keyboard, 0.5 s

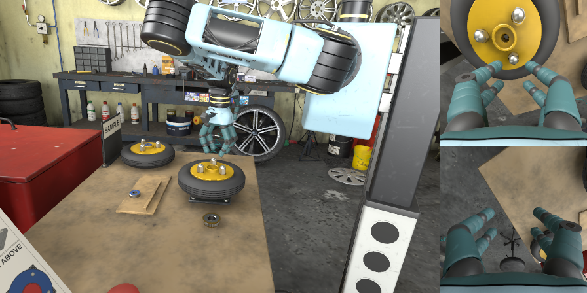R 37 256 1047, 0 100 0, -49 0 -87, 58, tips 18 -37 131, 19 37 131, -19 37 131, -19 -37 131. L 6 298 815, 0 100 0, -87 0 49, 34, tips 18 25 132, 19 -25 132, -19 -25 132, -19 25 132. Base. Camera 426, 2 34 94, 100 -5 0

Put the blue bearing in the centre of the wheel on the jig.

L> z78 thumb 0 32 -3 index 0 -31 -4 middle 0 -32 -4 ring 0 32 -3
